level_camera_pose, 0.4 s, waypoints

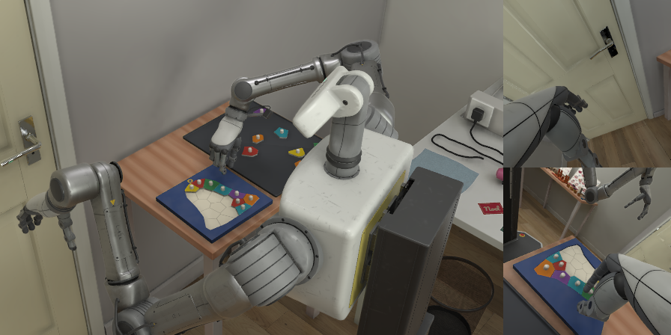R -32 1276 1567, 1 100 1, -55 1 -83, 9, tips 16 32 135, 17 68 136, 7 47 80, -11 43 71. L -416 1117 1118, 0 100 0, 86 0 -51, 104, tips 9 10 133, 25 -112 135, 6 -113 135, -11 -113 131. Base. Camera 1341, 2 63 78, 100 -3 0
R492819642501600501445501417009t500500500i500500500m500500500r500500500 L396779530500600500586500449104t500500500i500500500m500500500r500500500 B500500500

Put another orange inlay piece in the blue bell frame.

R505819647500600500404500471009i499500500
